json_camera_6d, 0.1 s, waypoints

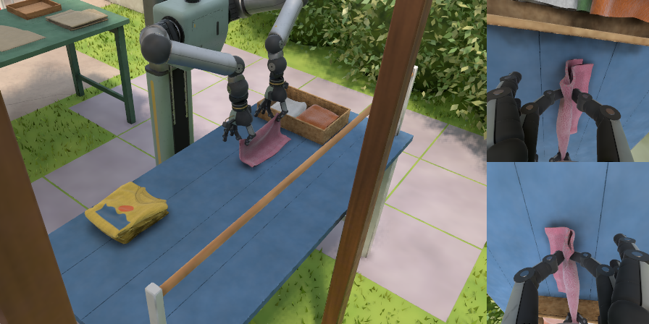R 2 -83 1790, 9 80 59, -80 -29 53, 4, tips 0 -14 144, 23 77 145, 0 8 145, -23 78 145. L 136 -188 1938, 1 85 52, 81 30 -51, 4, tips 0 12 144, 23 -78 145, 0 -10 146, -23 -85 142. Base. Camera 1908, 3 -79 -61
{"right": {"position": [0.002, -0.083, 1.790], "rotation": [-0.596, 0.519, -0.613, -0.798, -0.292, 0.528], "gripper": 0.004, "thumb": [0.000, -0.014, 0.144], "index": [0.023, 0.077, 0.145], "middle": [0.000, 0.008, 0.145], "ring": [-0.023, 0.078, 0.145]}, "left": {"position": [0.136, -0.188, 1.938], "rotation": [0.592, -0.425, 0.685, 0.806, 0.300, -0.511], "gripper": 0.004, "thumb": [0.000, 0.012, 0.144], "index": [0.023, -0.078, 0.145], "middle": [0.000, -0.010, 0.146], "ring": [-0.023, -0.085, 0.142]}, "base": [0.000, 0.000, 0.000]}

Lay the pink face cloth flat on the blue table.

{"right": {"position": [-0.023, -0.074, 1.816], "rotation": [-0.597, 0.532, -0.601, -0.787, -0.243, 0.567], "gripper": 0.000, "thumb": [0.000, -0.008, 0.142], "index": [0.023, 0.078, 0.145], "middle": [0.000, 0.000, 0.141], "ring": [-0.023, 0.078, 0.145]}, "left": {"position": [0.111, -0.187, 1.959], "rotation": [0.593, -0.432, 0.680, 0.805, 0.309, -0.506], "gripper": 0.000, "thumb": [0.000, 0.006, 0.142], "index": [0.023, -0.078, 0.145], "middle": [0.000, 0.001, 0.141], "ring": [-0.023, -0.086, 0.142]}, "base": [0.000, 0.000, 0.000]}
